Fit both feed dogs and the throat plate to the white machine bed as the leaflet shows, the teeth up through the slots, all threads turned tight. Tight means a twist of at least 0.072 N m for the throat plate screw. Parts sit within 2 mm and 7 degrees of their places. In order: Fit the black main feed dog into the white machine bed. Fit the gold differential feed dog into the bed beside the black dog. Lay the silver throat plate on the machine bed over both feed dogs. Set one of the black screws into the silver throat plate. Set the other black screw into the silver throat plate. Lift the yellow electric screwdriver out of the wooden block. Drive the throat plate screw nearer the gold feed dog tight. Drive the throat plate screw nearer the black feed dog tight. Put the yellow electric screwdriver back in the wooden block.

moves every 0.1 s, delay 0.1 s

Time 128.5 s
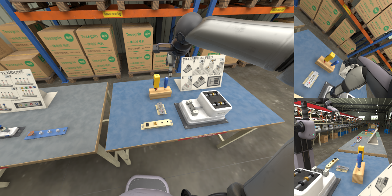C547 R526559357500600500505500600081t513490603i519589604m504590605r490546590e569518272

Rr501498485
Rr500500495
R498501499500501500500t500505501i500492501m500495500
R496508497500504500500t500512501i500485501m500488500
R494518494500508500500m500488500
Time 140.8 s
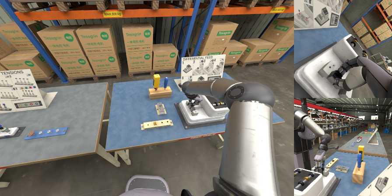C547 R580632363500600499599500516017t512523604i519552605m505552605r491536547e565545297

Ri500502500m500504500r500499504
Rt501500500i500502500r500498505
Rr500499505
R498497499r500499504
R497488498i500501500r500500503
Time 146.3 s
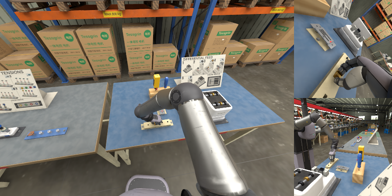C547 R515652337500600500599500516016t513524605i519553605m506552605r491534555e529551303

Ri500496500
hold
Rt500503500i500501500m500499500
Rt501508498i500499499m500497499r500500499
Rr500500497
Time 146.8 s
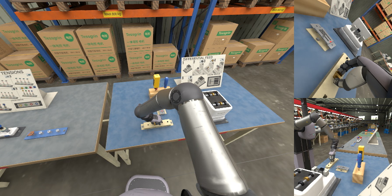C547 R515652337500600500599500516017t512523605i520551605m506553605r491534555e529551303

R499496500i500496499m500496499
R499490500t500506499
R499483500t500507499i499495499r500500498
R500478499r500500498e507486496
R504477501m499496498r500500498
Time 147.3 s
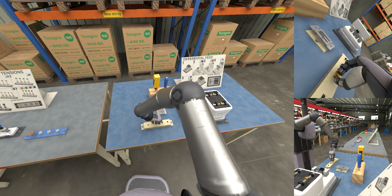C547 R515649337500600500599500516014t513525604i520551605m506552605r491534552e529549303

R511478502
R525479507r500501498
R540479511
R553478515e537482492
R560477517t501508498m500497499r500501498e542483491
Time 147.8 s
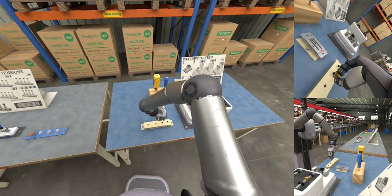C547 R523640340500600500599500516014t512525605i520551605m505551605r491535549e535542301

R563476517e543485489
R564476517e541486487
R564476518e539489486
R564476518e537491486
R564479518e535495487
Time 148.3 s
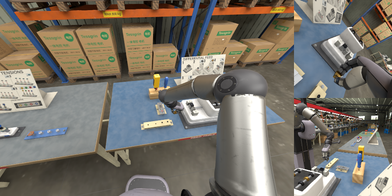C547 R549631348500600500599501516014t512525604i520551605m505551605r491536547e552536296

R564483518e533500489
R560491516e529505492
R553498514e523509496
R541502511e517510498
R529504508
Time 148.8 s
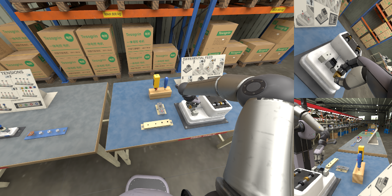C547 R573626355500600500599501516014t512525604i520551605m505551605r491536547e565536292

R519503505
R512501503
R506500502
hold
hold
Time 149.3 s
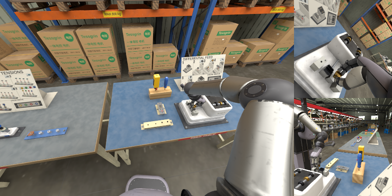C547 R581627357500600500599500516014t512525604i520551605m505551605r491536547e568539292

R500499499
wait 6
R498498499
hold
hold
R498499499
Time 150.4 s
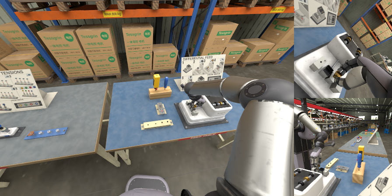C547 R581627357500600500599500516014t512525604i520551605m505551605r491536547e568539292

R499500499
R500501499
R500502499
R499503499
R499504499
hold
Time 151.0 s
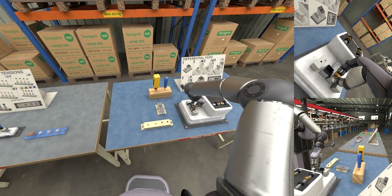C547 R581628357500600500599500516014t512525604i520551605m505551605r491536547e568539293

hold
hold
hold
hold
R499502499
R499504499
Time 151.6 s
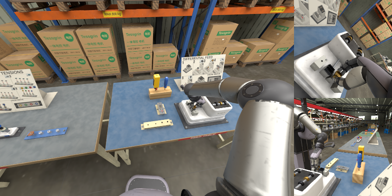C547 R581629357500600500599500516014t512525604i520551605m505551605r491536547e568540293

R499506499
R499505500
hold
hold
R499500499
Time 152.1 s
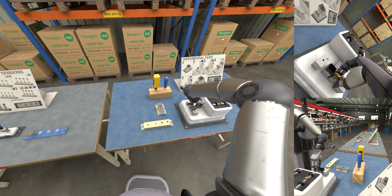C547 R581631357500600500599500516014t512525604i520551605m505551605r491536547e568541294

hold
hold
hold
Rt500506499m500498500
Rt500502500i500499500m500499500
Rt500499500i500501500m500501500
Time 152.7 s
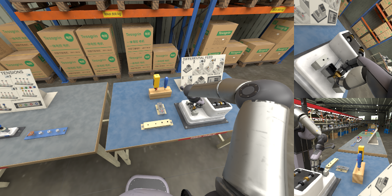C547 R581632357500600500599500516014t512525604i520551605m505551605r491536547e568541294

Rt500498500i500502500m500502500
Rt500497500i500504500m500504500
Rt500496500i500505500m500505500
Rt500489500i500513500m500512500r500499504
Rt500485500i500517500m500516500r500498505
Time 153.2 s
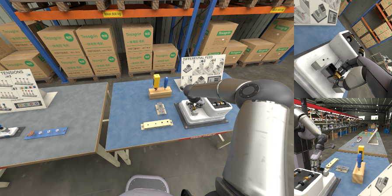C547 R581632357500600500599500516019t512522605i520554605m505554605r491536547e568541294

Rr500498506
Rm500508500r500499505
hold
hold
Rt501500500
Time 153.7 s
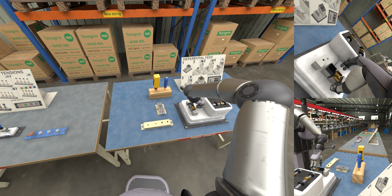C547 R581632357500600500599500516052t512507605i520571605m505571605r491533555e568541294

hold
R498497499
R497489500
R493480501
R477479505e492492499
R458484509e481496507
R443496513e471505515
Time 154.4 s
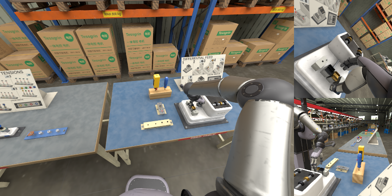C547 R579627357500600500599500516052t513507605i520571605m505571605r491533555e567539293

R436507515e464512520
R436519515e461521522
R438527514e460528523
R439534514e459534521
R441536513e458539520
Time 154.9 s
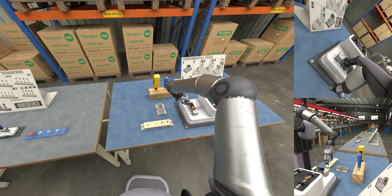C547 R558629362500600500599500515052t513507605i520571605m505571605r491533555e553544300

R444536512e460541516
R448532511e461540511
R457526509e468536507
R467520507e474530504
R479513504e484521502
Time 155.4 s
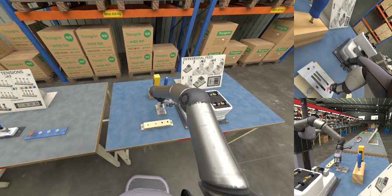C547 R535643368500600499599500515052t513507605i520571605m505571605r491533555e537560306

R487508502
hold
hold
hold
hold
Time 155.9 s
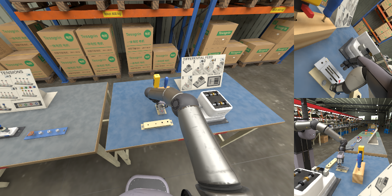C547 R528648370500600500599500516052t513507605i520571605m505571605r491533555e533566307

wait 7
R500499499
hold
hold
R500504504
R500509507
R500513507
R500513505
R499511502
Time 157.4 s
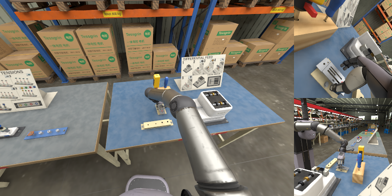C547 R528650371500600500599500516052t513507605i520571605m505571605r491533555e532570307

R499508500
hold
hold
hold
hold
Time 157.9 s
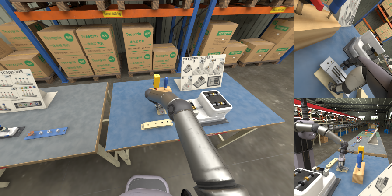C547 R528654372500600500599500516052t513507605i520571605m505571605r491533555e531573307

Rt500504500i500495500m500495500
hold
Ri500495500m500495500
Rt500504500i500495500m500495500
Ri500495500m500495500
Rt500504500i500495500m500495500
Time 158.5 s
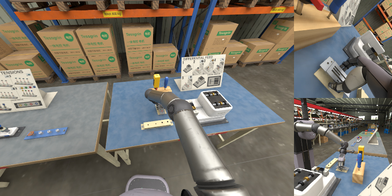C547 R528654372500600500599500516041t513511605i520565605m505565605r491533555e531573307

Rt500504500i500495500m500495500
Rt500502500i500499500m500499500
Rt500508499i500497500m500497499r500500499
Rt501513498i499496499m500495498r500500497
R500496500t501514498i499494499
R500489500t501515497i499492498m500492498
R502482499r500500498
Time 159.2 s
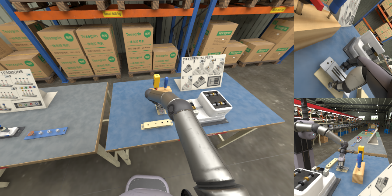C547 R528654372500600500599500516036t513514605i520562606m505562605r491533552e531573307

R506477497r500500498
R516474494r500500498
R532471492
R545468489r500501498e538458495
R555466487e544457491
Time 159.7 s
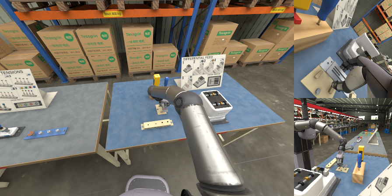C547 R533645371500600500599500516035t513513605i520561605m505561605r491533550e535563307

R558464485e547458486
R560464485r500501498
R560467484
R562473484
R559482484
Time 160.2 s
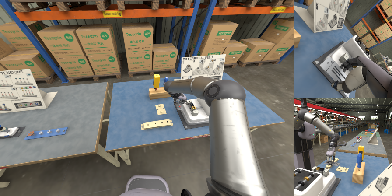C547 R559631366500600500599500516035t513513605i520561605m505561605r491535547e553547302

R554491486e533490484
R543498488e527496488
R531501491
R520501494
R512500496
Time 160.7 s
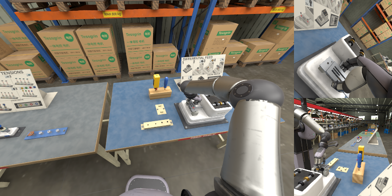C547 R578629361500600500599500516035t513514605i520561605m505561605r491535547e565542295

R506499498
R503499498
hold
hold
hold
hold
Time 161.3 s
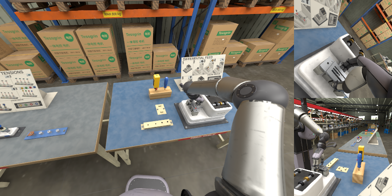C547 R580629360500600500599500516035t513513605i520561605m505561605r491535547e567542295

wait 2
R499501500500499500500
R499503500500498501500
R499504499
R499504499
R499503499
R499502499
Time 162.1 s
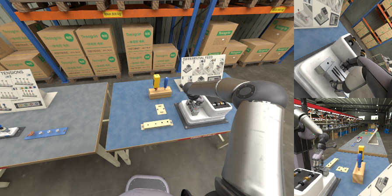C547 R580631360499600500598501517035t513514605i520561605m505561605r491535547e567543295

R499501499
hold
hold
hold
R499499499
R499500499
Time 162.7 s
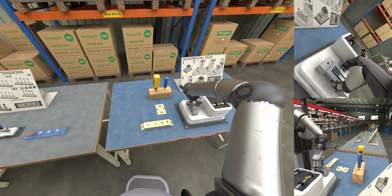C547 R580632360499600500598501517035t513514605i520561605m505561605r491535547e567543295

R499501499
R499501499
hold
hold
hold
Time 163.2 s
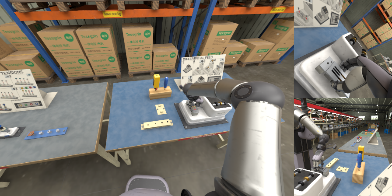C547 R580632360499600500598501517035t513513605i520561605m505561605r491535547e567543295

Rt500507499i500497499m500496499
Rt499500500i500499500m500499500
Rt500499500i500502500m500502500
Rt500498500i500503500m500503500
Rt500497500i500504500m500504500
Rt500495500i500506500m500507500r500499502
Rt500497500r500499504
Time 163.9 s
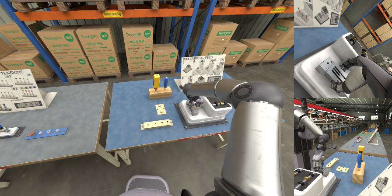C547 R580632360499600500598501517042t513510605i520565605m506565606r491535547e567543295

Rt500499500r500499505
Rt500501500r500499505
Rr500500505
hold
hold
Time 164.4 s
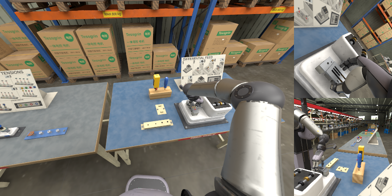C547 R581632360499600500598501517048t513509605i520569605m506570605r491534554e567543295

R499494499
R498485499
R489480494
R473481486e495481491
R457489478501501500500e488481494
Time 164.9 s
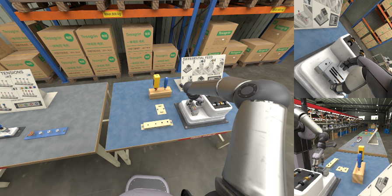C547 R579628360499600500598501517048t513509605i520569605m506570605r491534555e567541294

R447499473e483483497
R444510471502501499500e477489502
R445520472e474497508
R448529473
R449533474501500500500
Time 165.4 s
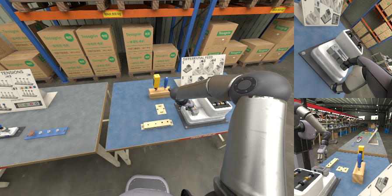C547 R559630349500600502599500516048t513509605i520569605m506570605r491534555e560535294

R452535475
R455532477501501501500
R462528480501501501500e476515512
R471521484e482513509
R480515489e488510506
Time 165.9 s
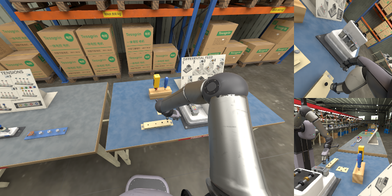C547 R541644340499600504599500516048t513509605i520569605m506570605r491534555e548540299

R487509493e492507504
hold
R496501498
hold
hold
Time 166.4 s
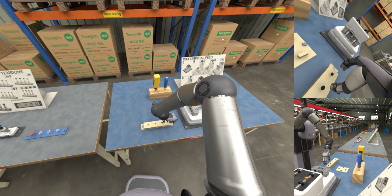C547 R537647338499600504599500515048t513509605i520569605m506570605r491534555e544543301

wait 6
R499501501t500508500i500492500m500491500
R499503503501500499500t500512500i500488500m500488500
R498505505t500512500i500488500m500488500
R498506506t500511500i500492500m500494500
R499507505t500503500i500495500m500494500
R499508503t500504500i500496500
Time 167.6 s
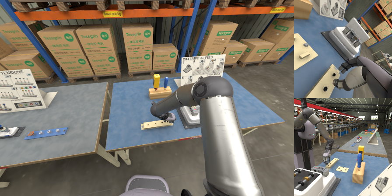C547 R536648340500600504599500516024t513521605i520557605m506558606r491534555e543544302

R499508502t500502499i500499500m500497499
R499508501t500508498i500497499m500496498r500500499
R499507500t500502500i500499500m500498500r500499500
R500506500t500505499i500497499m500497499r500500499
Rt501507498i499496499m500496499r500500497
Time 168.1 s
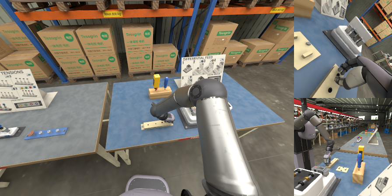C547 R536652341500600504599500516012t513528604i520552605m506552604r491534555e542547303

Rt500498500i500501500m500501500r500500501
hold
Rm500504502r500500502
hold
Rt499498501m500503501
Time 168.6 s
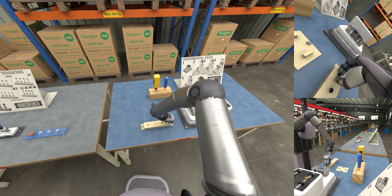C547 R536653341500600505599499516012t513527604i520553605m505551604r491534556e542548303

Rt500503501i500497501m500497501
Rm500496501
Rt500505500i500495500
Ri500497499m500499499
Rt500506498i500496499m500498499r500500498
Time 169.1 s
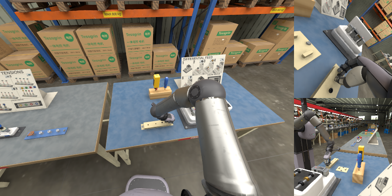C547 R536652341500600505599499516008t513528605i520550606m505548605r491534555e542548303

hold
R499501500r500500497
hold
Rr500500498
Rr500501498
